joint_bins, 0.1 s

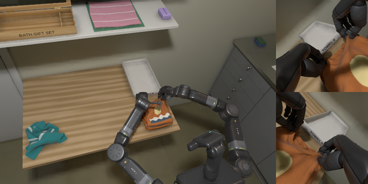R joints 120 25 -86 78 -108 65 -135, 710 -54 66, 7 11 -99, 96 25 10, 0, tips 17 44 122, 23 57 125, 4 56 124, -12 52 121, -27 54 109. L joints 108 29 -68 82 66 -68 32, 709 76 67, 12 -14 -98, -92 36 -16, 0, tips 16 -52 119, 22 -57 125, 4 -53 123, -13 -52 122, -28 -54 109. Torso joints 85. Base. Camera -48 537 1244, 56 -30 -77, -36 -93 9

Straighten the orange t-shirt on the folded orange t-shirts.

129 128 128 128 128 129 128 0 128 128 128 128 128 128 128 128 128 128 128 128 128 128 128 129 128 128 127 129 128 127 0 128 128 128 128 128 128 128 128 128 128 128 128 128 128 128 128 128 128 128
